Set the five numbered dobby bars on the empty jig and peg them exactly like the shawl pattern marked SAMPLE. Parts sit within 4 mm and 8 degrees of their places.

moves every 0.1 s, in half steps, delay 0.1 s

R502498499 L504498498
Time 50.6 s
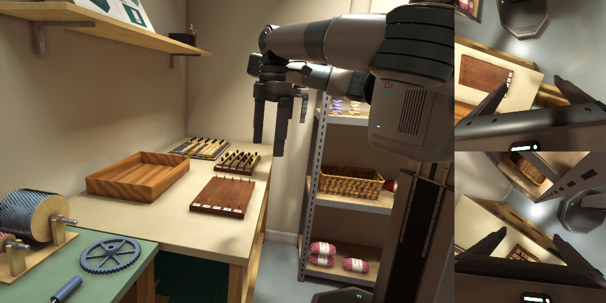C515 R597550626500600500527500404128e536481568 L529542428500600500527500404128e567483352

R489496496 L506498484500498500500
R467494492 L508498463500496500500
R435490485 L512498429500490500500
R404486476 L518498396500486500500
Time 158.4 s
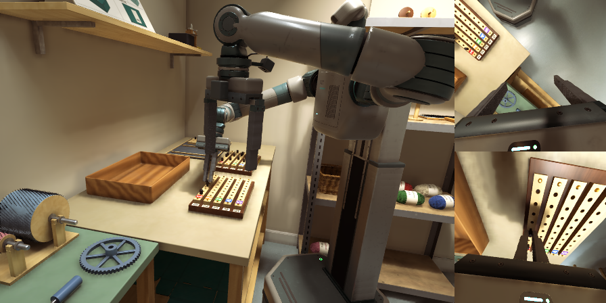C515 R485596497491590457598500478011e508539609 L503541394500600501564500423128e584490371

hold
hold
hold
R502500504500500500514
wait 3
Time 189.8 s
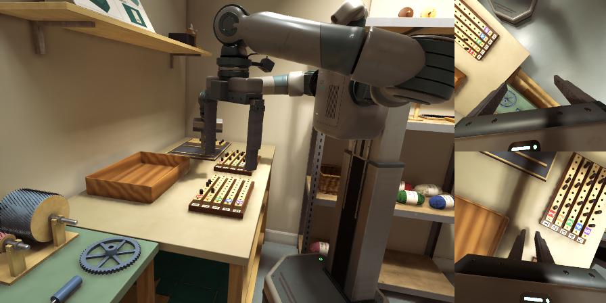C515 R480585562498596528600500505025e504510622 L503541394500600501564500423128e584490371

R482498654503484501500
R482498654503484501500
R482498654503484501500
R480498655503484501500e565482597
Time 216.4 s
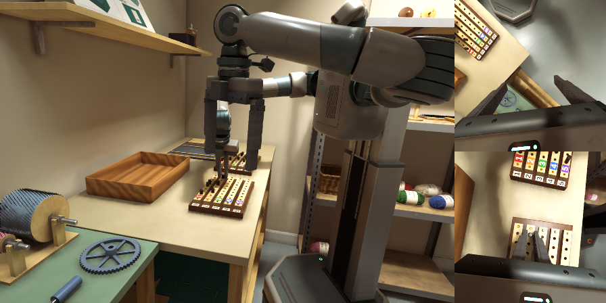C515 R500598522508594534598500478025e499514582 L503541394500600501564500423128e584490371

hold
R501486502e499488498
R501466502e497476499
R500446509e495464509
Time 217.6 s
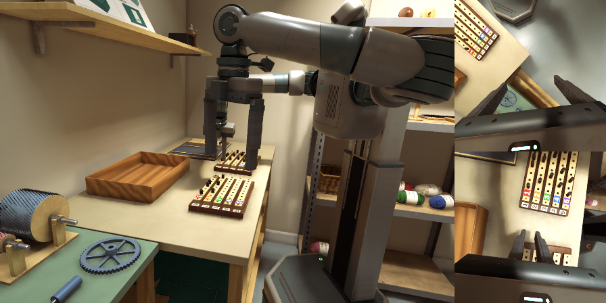C515 R495586546506595530598500478025e500505606 L503541394500600501564500423128e584490371

R478496642492500502500
R478498642492500502500
R479498644492500502500
R476500643490502503500
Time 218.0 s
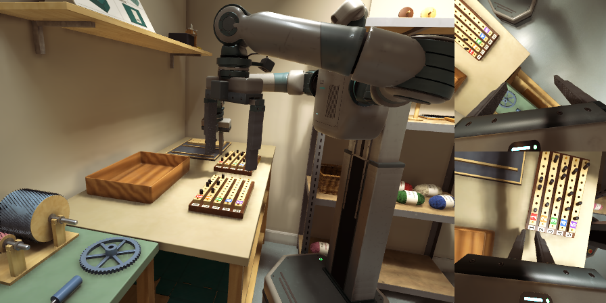C515 R491585569506597525598500478025e506503630 L503541394500600501564500423128e584490371

R476500643490500503500e576494623
R476500643492500502500e578492613
R478498642492500502500e580490604
R478498642492500502500e583494597
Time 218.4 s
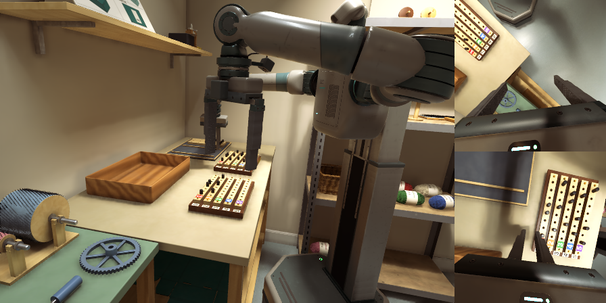C515 R487586591505598520598500478025e518502651 L503541394500600501564500423128e584490371

R478498642493500504500e584494590
R479500644493500504500e581494579
R478500642493500504500
R478498642492500502500
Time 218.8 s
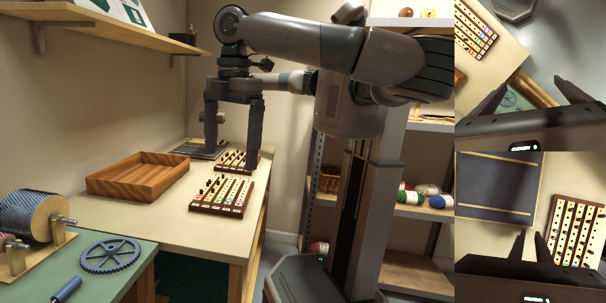C515 R483586614504599515598500478025e532501666 L503541394500600501564500423128e584490371

R477498640493500504500
R478498642493500504500
R478498642493500504500
R478498642493500504500
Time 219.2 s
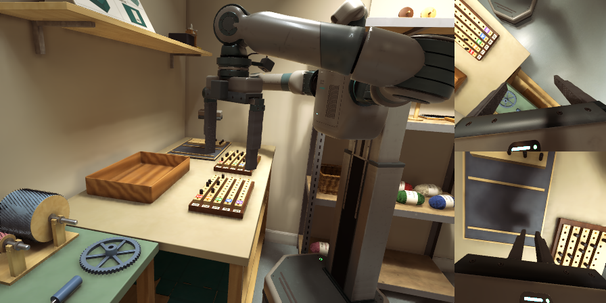C515 R479586636503599510598500478025e544501676 L503541394500600501564500423128e584490371

R476498641493500504500
R477500640493500504500e532494520
R477502640493500504500
R477508640493500504500
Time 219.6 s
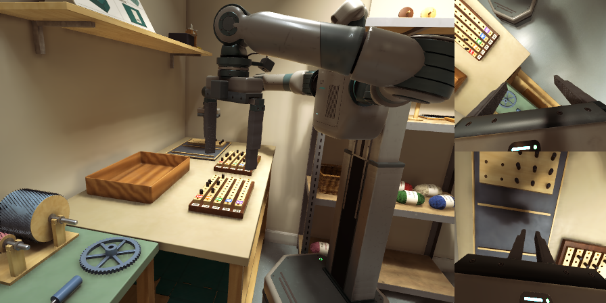C515 R475586658502600506598500478025e552501681 L503541394500600500564500423128e584490371

R479520639495500503500
R479530635495500503500
R480540628
R483540611497500504500
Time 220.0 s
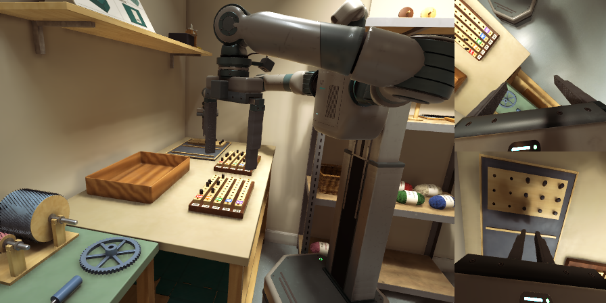C515 R471589680501600501598499478025e554502682 L503541394500600500564500423128e584490371

R488534588
R491524560
hold
hold
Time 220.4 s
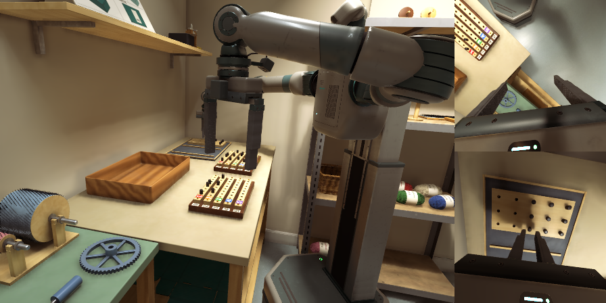C515 R468595694500600500598500478025e550505680 L503541394500600500564500423128e584490371

hold
R502498499500500500500
hold
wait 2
R502514499
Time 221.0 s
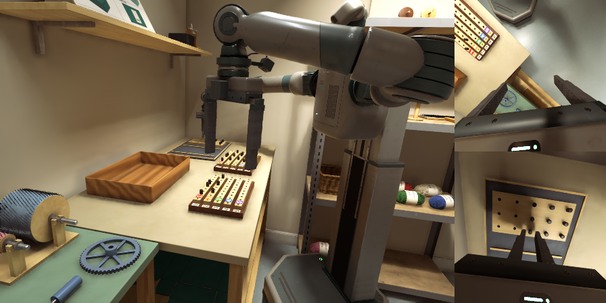C515 R468595695500600500598500478025e549506680 L503541394500600500564500423128e584490371

R502530499
R502542499
R502542499
R503530501
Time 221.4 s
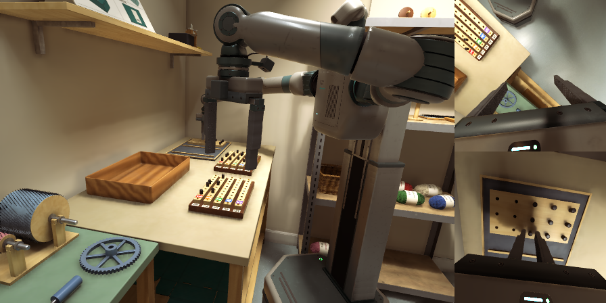C515 R468600695500600500598500478025e548507679 L503541394500600500564500423128e584490371

hold
hold
R502498499500500500483
hold
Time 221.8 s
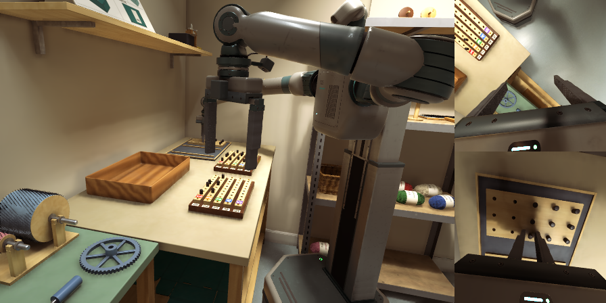C515 R468603695500600500598500478025e548509678 L503541394500600500564500423128e584490371

hold
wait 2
R502496499501500502496
hold
hold
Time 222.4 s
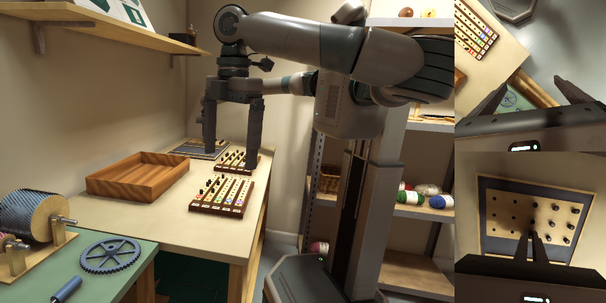C515 R468603695500600500598500478011e547509678 L503541394500600500564500423128e584490371

R502498499
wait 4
R503496496
R502496495
hold
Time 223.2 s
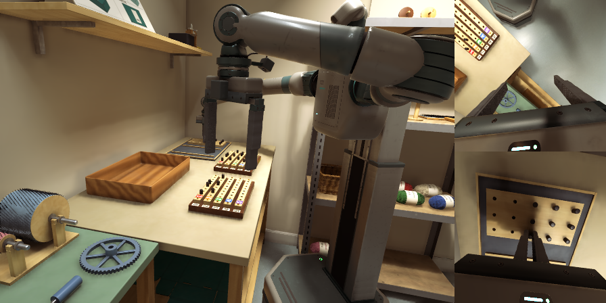C515 R468603695500600500598500478011e548509678 L503541394500600500564500423128e584490371

hold
hold
R503476496e493488499
R502452495
R503426492
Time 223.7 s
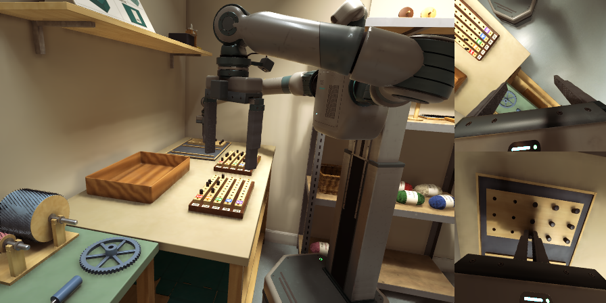C515 R468603695500600501598500478011e548508678 L503541394500600500564500423128e584490371

R504414485
R508416463
R512426434
R519440402
